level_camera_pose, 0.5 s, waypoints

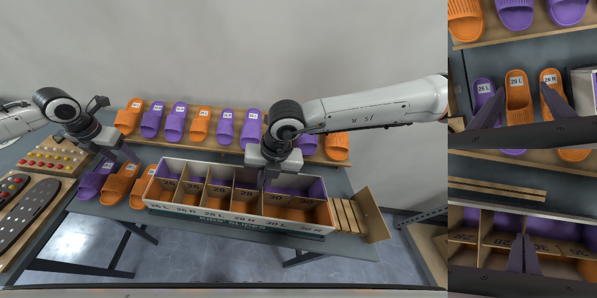R 116 460 236, 0 100 -1, 99 0 -15, 2. L -348 463 341, 3 99 17, 99 0 -15, 77. Base. Head 0 50. Camera 551, 0 77 64, 100 0 0
R529615309500600499599500485002 L413616335503599517599500485077 B500500500 E500500

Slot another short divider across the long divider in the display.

R529618309500600500599500485014
